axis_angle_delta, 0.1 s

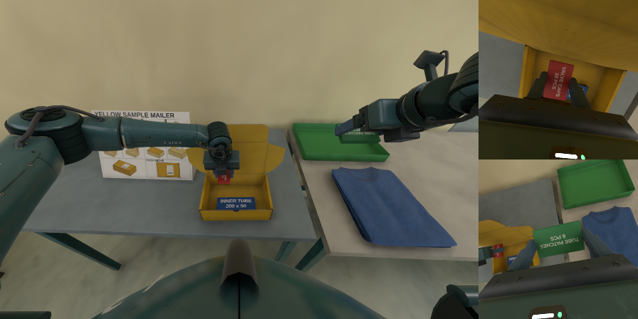R 442 -293 360, 67 -1 -75, -1 -100 1, 89. L 506 55 132, 24 1 -97, 2 -100 0, 43. Base. Head 0 43. Camera 112 0 572, 73 0 -68, 0 -100 0

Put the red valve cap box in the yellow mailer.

right position: 0.0 0.0 0.0; gripper: 8.1
left position: 0.3 0.1 -1.8; gripper: 3.6
base: 0.0 0.0 0.0
